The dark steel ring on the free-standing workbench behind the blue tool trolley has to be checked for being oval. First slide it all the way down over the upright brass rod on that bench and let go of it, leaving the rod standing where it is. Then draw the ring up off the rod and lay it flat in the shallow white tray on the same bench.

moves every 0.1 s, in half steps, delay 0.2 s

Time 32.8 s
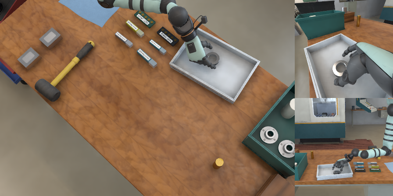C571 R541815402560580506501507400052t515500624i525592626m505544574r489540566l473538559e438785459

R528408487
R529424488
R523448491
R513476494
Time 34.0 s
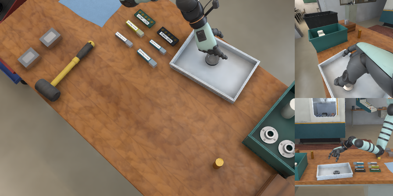C571 R547790399560580506501507400052t515500624i525592626m505544574r489540566l473538559e459778455

hold
hold
hold
hold
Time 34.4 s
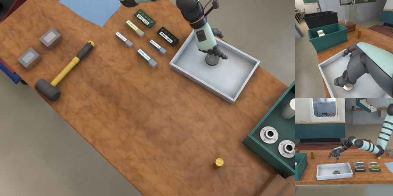C571 R547790399560580506501507400052t515500624i525592626m505544574r489540566l473538559e460778455

done
